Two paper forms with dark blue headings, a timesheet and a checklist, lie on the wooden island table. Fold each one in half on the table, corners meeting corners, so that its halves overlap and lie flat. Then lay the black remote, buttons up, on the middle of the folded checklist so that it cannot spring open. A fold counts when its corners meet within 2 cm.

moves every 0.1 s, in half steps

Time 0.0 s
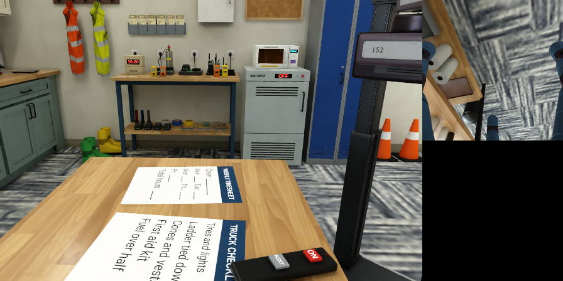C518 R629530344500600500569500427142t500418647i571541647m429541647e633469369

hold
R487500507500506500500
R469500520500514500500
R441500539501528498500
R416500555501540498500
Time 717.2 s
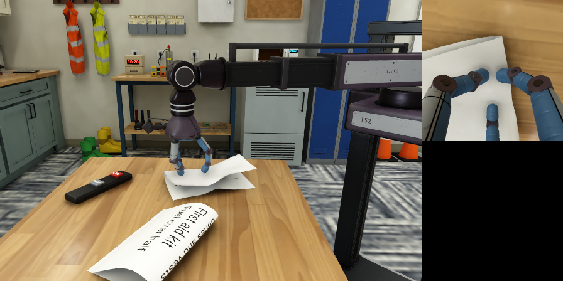C518 R482583442500600500544500590038t500486647i512507646m453527646e506522449

hold
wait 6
R500496500
R500488500e498488499
R500478500e498478499
R500478500e498478499
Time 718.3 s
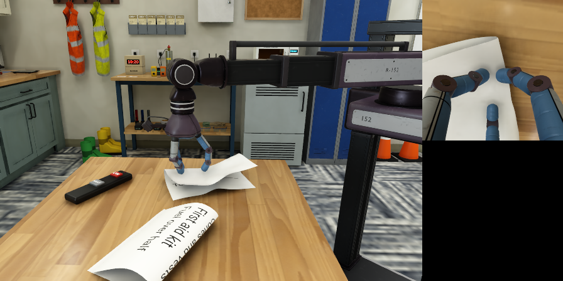C518 R482582442500600500544500590038t500486647i512507646m453527646e506520449

hold
hold
hold
hold
hold
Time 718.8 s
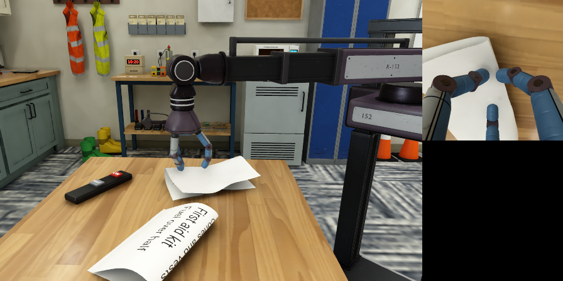C518 R482580442500600500544500590038t500486647i512507646m453527646e506518449

hold
hold
hold
hold
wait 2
R499498506499500511500
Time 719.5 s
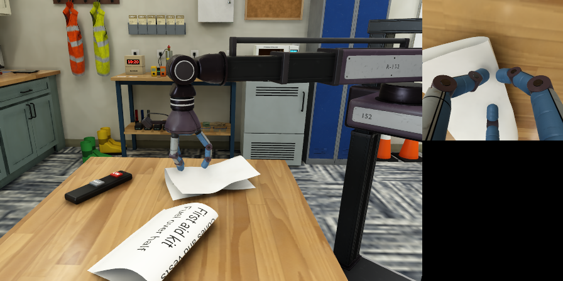C518 R482580442500600500544500590038t500486647i512507646m453527646e506518449

R499496511498500521500
R501494514498500530500
R504490514497500535500
R503488511496498534500
R505486507496496534500
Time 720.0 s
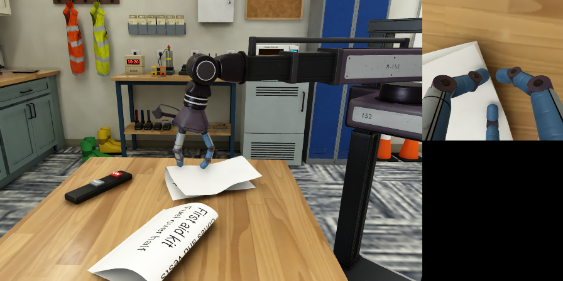C518 R482578444477597498542512590038t500486647i512507646m453527646e519518452

R505482503497492532500
R506480501498488530500
R505484498499490520500
hold
R500498500
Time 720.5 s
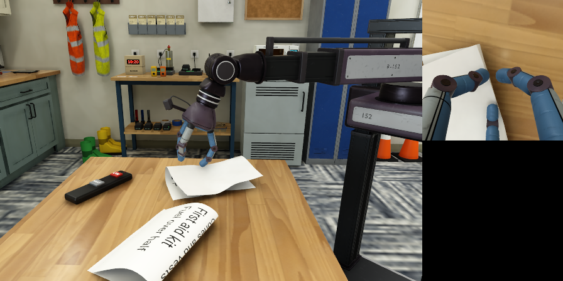C518 R483575444462592495534519592038t500486647i512507646m453527646e530518455

hold
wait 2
R500492500e500492500
R500482500e500482500
R500476500e500476500
R500482500e502482501
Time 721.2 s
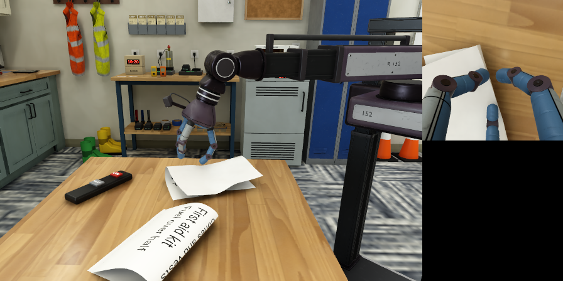C518 R482573444462592495534519592038t500486647i512507646m453527646e530516455

hold
R500498500
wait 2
R500496500
R500486500e502486501
R500474500e502474501
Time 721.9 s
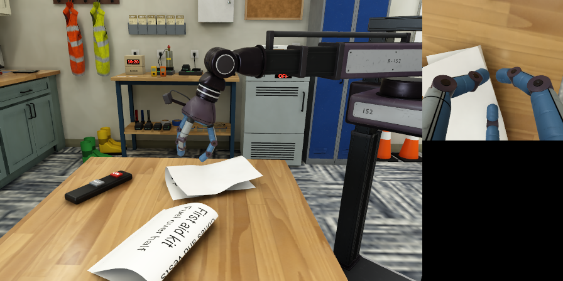C518 R482571444462592495534519592038t500486647i512507646m453527646e530514455

R500468500e502468501
R500474500e502476501
hold
hold
hold
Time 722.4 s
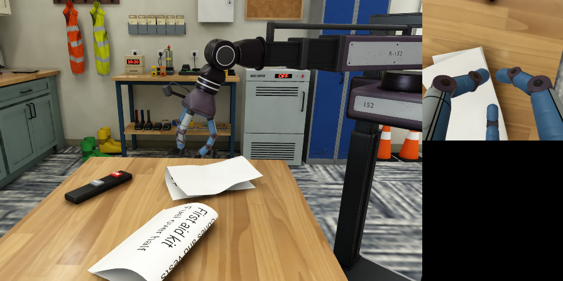C518 R482566444462592495534519592038t500486647i512507646m453527646e530510455

R504504497505496498500
R510504494511490497500
R517508489518482491500
R521508486523476490500
R523508483527474487500
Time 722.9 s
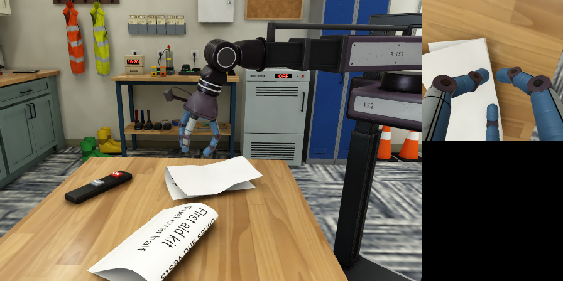C518 R486568443466594501524507597038t500486647i512507646m453527646e530510451

R523506483528472485500
R525504484528472485500
R525504482526472484500
R525502484526472484500
R525502484525472482500
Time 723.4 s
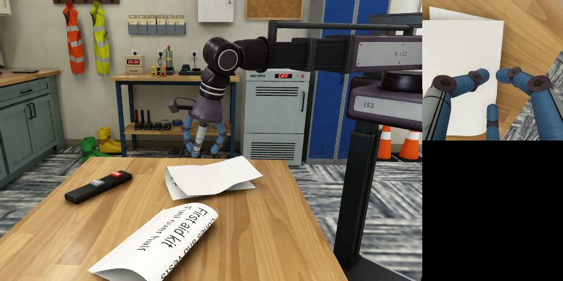C518 R491569439476596515502485599038t500486647i512507646m453527646e529510441

R525500484525472482500
R525498484524472481500
R525498482524472481500
R525496484522472480500
R519496485519476481500
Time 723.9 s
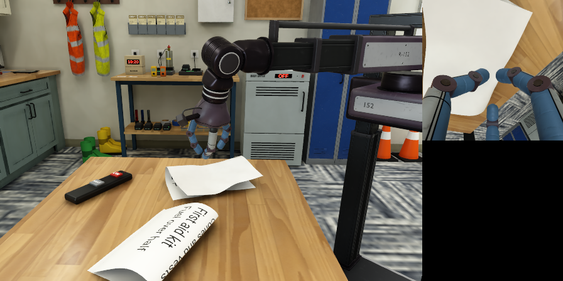C518 R497568436486595528477469592038t500486647i512507646m453527646e528510431

R515494490515482485500
hold
hold
R502500501501500498500
R500500500
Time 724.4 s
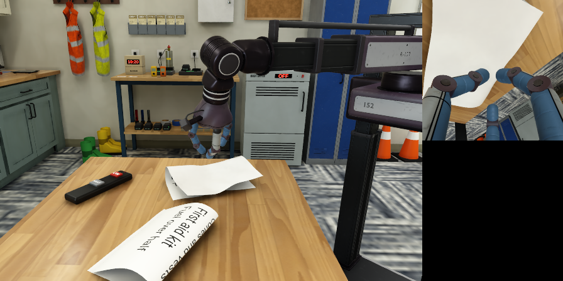C518 R499568435489594532470466589038t500486647i512507646m453527646e528510427

hold
Rt500489500i508505500m491505500
Rt500490499i507504499m492505500
Rt500489500i516509505m493504501
Rt500486500i516509504m495503501
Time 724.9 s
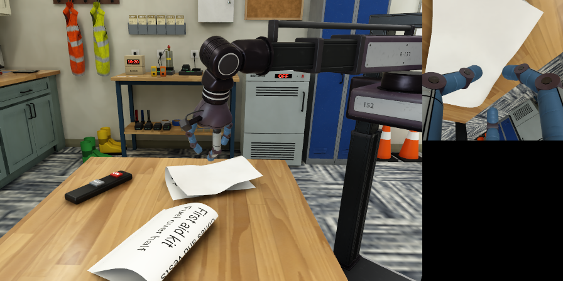C518 R499568435489594532470466589061t500475646i523513649m445532647e527510427

Rt500484501i516509504m495503501
Rt500486500i516509502m495503500
Ri516509501m494503500
Ri516510500m494503500
Ri516510499m495503500
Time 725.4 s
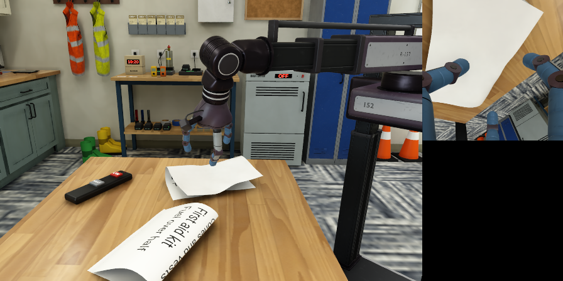C518 R499568435489594532470466589096t500459647i547527651m436537647e527510427

Ri516510497m495503499
Ri517509496
Ri514508496
Rm499501500
hold
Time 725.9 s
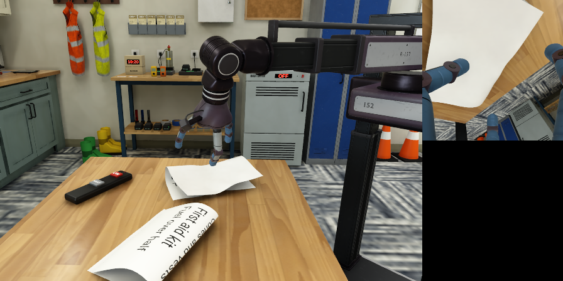C518 R499568435489594532470466589115t500459646i567539647m432539646e527510427

R500502500
R500510500e502510501
R500526500e502526501
R500544500t500501500e501540503
R500556500e501552503
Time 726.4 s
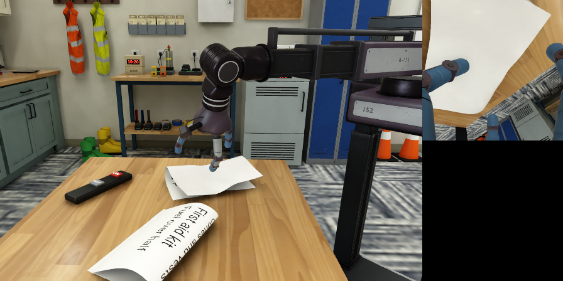C518 R499573435489594532470466589116t500459646i568539647m432539647e527514427

R500558500e501556503
R500548500e502548501
R500530500e503530499
hold
hold
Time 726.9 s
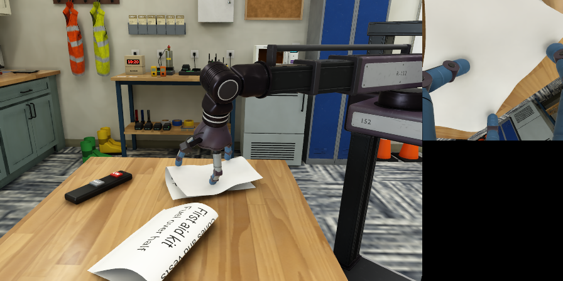C518 R499580435489594532470466589115t500460646i568539647m432539647e527523427

hold
hold
hold
hold
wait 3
R500494500e502494501
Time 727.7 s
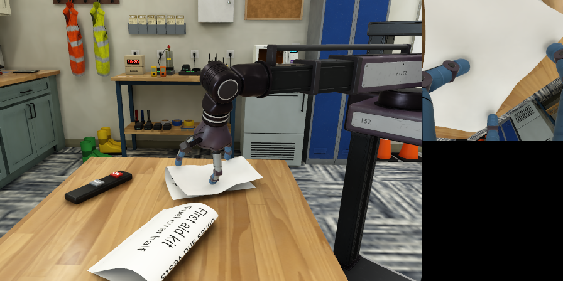C518 R499580435489594532470466589115t500460646i568539647m432539647e527522427

R500486500e502486501
R500480500e502480501
R500484500e502484501
hold
hold
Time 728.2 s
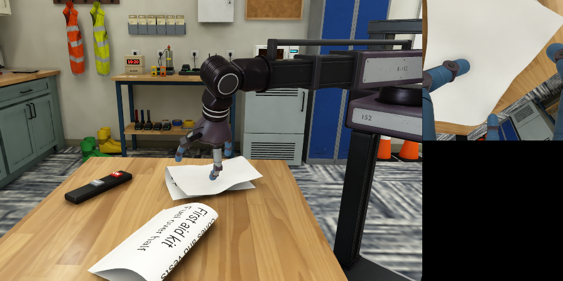C518 R499577435489594532470466589115t500460646i568539647m432539647e527520427

hold
hold
R503500499500496500500
R505500498500492500500
R508500497500486500500
R511500497500482500500
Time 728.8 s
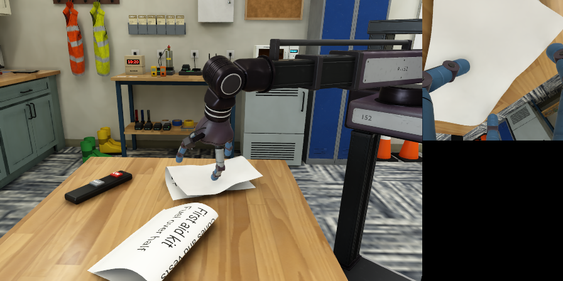C518 R500577435488594532465466587115t500460646i568539647m432539647e529520427

R509504500494486499500
R505508503488492496500
R498510508483500493500
R493512510481504492500
R492510511481506492500
